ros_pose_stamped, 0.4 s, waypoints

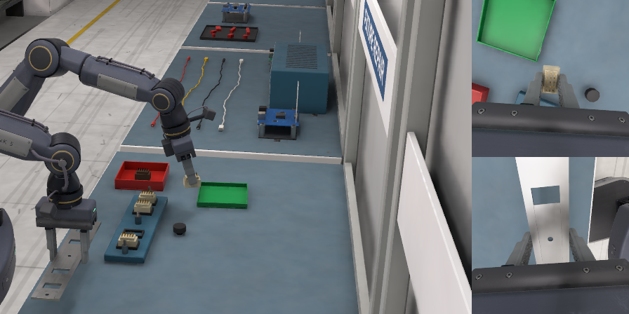R 342 -298 90, 0 0 -100, -98 22 0, 53. L 617 57 100, 26 3 -96, 9 -100 0, 23. Camera 470 -1727 886, 13 92 -38, 99 -13 3
right_pose: {position: {x: 0.3416, y: -0.2978, z: 0.0900}, orientation: {x: -0.626, y: 0.779, z: -0.001, w: 0.002}}
right_gripper: {position: 0.0534}
left_pose: {position: {x: 0.6175, y: 0.0573, z: 0.1004}, orientation: {x: -0.990, y: -0.043, z: -0.133, w: 0.008}}
left_gripper: {position: 0.0228}

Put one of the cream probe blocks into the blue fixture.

right_pose: {position: {x: 0.3417, y: -0.2976, z: 0.0906}, orientation: {x: -0.626, y: 0.779, z: -0.001, w: 0.002}}
right_gripper: {position: 0.0435}
left_pose: {position: {x: 0.4989, y: -0.0568, z: 0.0948}, orientation: {x: -0.987, y: 0.098, z: -0.129, w: -0.011}}
left_gripper: {position: 0.0000}
